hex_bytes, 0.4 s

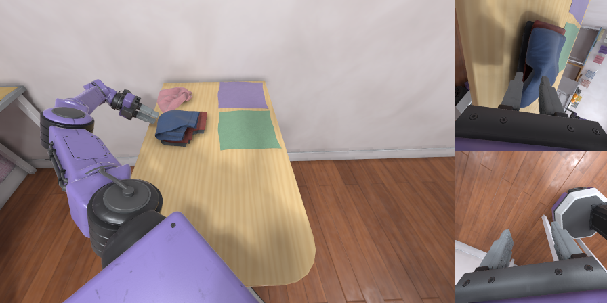R 504 472 -43, 0 100 1, -72 0 -70, 66. L -312 515 619, 81 59 1, 59 -81 1, 29. Base. Head 45 50. Camera 1383, 0 77 64, 100 0 0

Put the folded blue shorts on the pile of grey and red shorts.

8008008008008008004C9805976761A438007FDAFC800800800800800
